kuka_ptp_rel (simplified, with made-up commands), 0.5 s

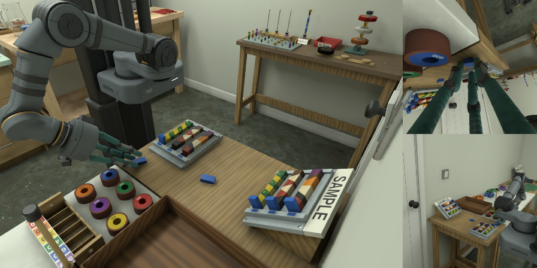R joints 6 85 56 93 -9 92 136, 304 -226 24, 31 67 -67, -93 6 -36, 25. Torso joints 733. Base. Camera 829 -522 531, -52 61 -59, 76 64 -1

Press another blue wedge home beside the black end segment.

PTP_REL {A1 0.64, A2 -0.83, A3 -4.76, A4 1.46, A5 -1.91, A6 4.00, A7 -1.02}
GRIP(0.0)
